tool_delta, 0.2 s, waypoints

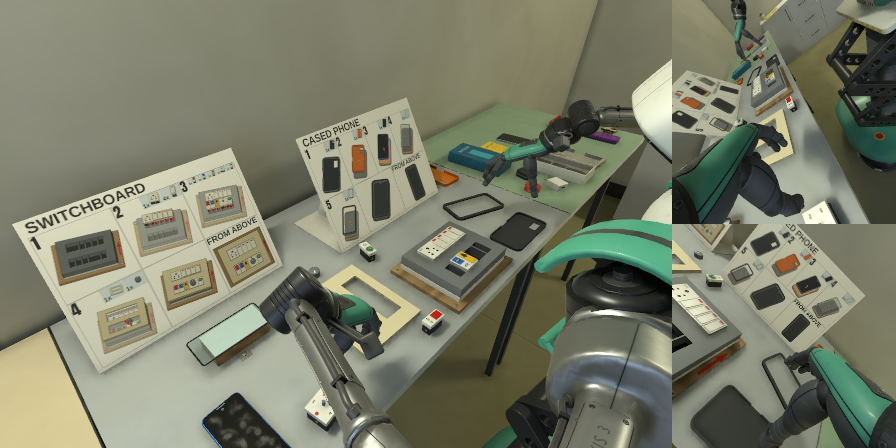R 431 508 871, 0 100 0, -83 0 56, 96, tips 15 -12 123, 21 106 124, 4 106 125, -13 107 122, -28 104 102. L 17 539 402, 0 100 -1, -61 -1 -79, 71, tips 15 -4 124, 24 -90 125, 7 -90 125, -10 -40 66, -21 -39 59. Camera 633, -1 58 82, 100 2 0

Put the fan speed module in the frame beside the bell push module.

R500500500t500500500i500500500m500500500r500500500l500500500 L494555515501500497499t500500500i500500500m500500500r500500499l500500500
